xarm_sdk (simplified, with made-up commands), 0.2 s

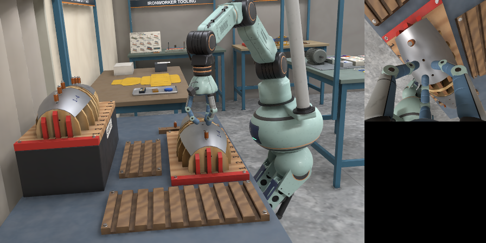R 353 498 169, 0 0 -100, 49 -87 0, 30, tips 0 -23 147, 20 11 146, -20 12 147. Base. Camera 505 1695 517, -6 -96 -28, -100 8 -5
arm.set_servo_cartesian([352.7, 498.3, 168.9, -179.9, -0.2, 29.5])
arm.set_gripper_position(178)
arm.move_thumb(0.0, -22.6, 146.7)
arm.move_index(19.9, 11.1, 146.1)
arm.move_middle(-20.1, 11.6, 146.7)
base.move(0.0, 0.0, 0.0)

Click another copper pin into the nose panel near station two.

arm.set_servo_cartesian([355.0, 435.1, 168.9, -179.9, 0.1, 29.5])
arm.set_gripper_position(182)
arm.move_thumb(0.0, -22.5, 146.8)
arm.move_index(20.0, 11.3, 146.1)
arm.move_middle(-20.5, 11.5, 146.0)
base.move(0.0, 0.2, 0.0)
